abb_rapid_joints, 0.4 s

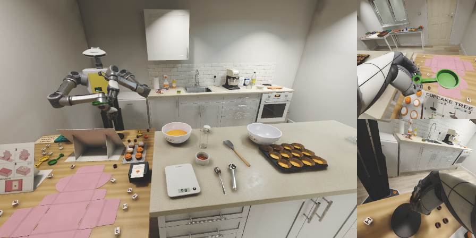R joints 69 26 -70 101 111 -76 -37, 428 65 219, -28 -20 -94, -59 81 0, 18, tips 16 32 134, 25 67 135, 7 66 135, -11 47 60. L joints 63 37 -35 109 41 -99 87, 722 109 468, 13 -37 -92, -94 -35 0, 18, tips 16 -33 133, 26 -66 135, 7 -69 134, -11 -46 60. Torso joints 852. Base. Camera 1845 252 779, -86 29 -41, 32 95 -1
T_ROB_R: MoveAbsJ [69.3,25.5,-69.8,101.1,111.5,-75.5,-37.4], vmax, fine, tool0;
T_ROB_R: g_MoveTo 18.0;
T_ROB_R: Set_thumb [15.6,32.4,133.8];
T_ROB_R: Set_index [25.3,67.2,135.0];
T_ROB_R: Set_middle [7.0,65.9,134.5];
T_ROB_R: Set_ring [-10.8,47.0,60.1];
T_ROB_L: MoveAbsJ [63.0,37.4,-35.2,109.1,41.4,-98.6,87.2], vmax, fine, tool0;
T_ROB_L: g_MoveTo 18.1;
T_ROB_L: Set_thumb [15.8,-33.2,133.2];
T_ROB_L: Set_index [26.3,-66.1,134.7];
T_ROB_L: Set_middle [7.3,-68.8,134.5];
T_ROB_L: Set_ring [-11.1,-46.4,60.2];
Set_torso [852.4];
Set_base [0.0,0.0,0.0];

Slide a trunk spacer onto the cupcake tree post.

T_ROB_R: MoveAbsJ [63.8,20.8,-75.0,91.5,108.0,-74.3,-44.5], vmax, fine, tool0;
T_ROB_R: g_MoveTo 3.1;
T_ROB_R: Set_thumb [14.5,51.1,127.9];
T_ROB_R: Set_index [24.3,59.2,132.1];
T_ROB_R: Set_middle [6.0,59.9,132.6];
T_ROB_R: Set_ring [-10.8,47.1,60.1];
T_ROB_L: MoveAbsJ [63.1,37.5,-35.1,109.2,41.5,-98.7,87.2], vmax, fine, tool0;
T_ROB_L: g_MoveTo 3.3;
T_ROB_L: Set_thumb [8.8,-52.1,127.1];
T_ROB_L: Set_index [23.9,-58.5,131.9];
T_ROB_L: Set_middle [6.3,-57.9,129.9];
T_ROB_L: Set_ring [-11.0,-45.6,60.8];
Set_torso [851.1];
Set_base [-0.1,0.0,0.0];
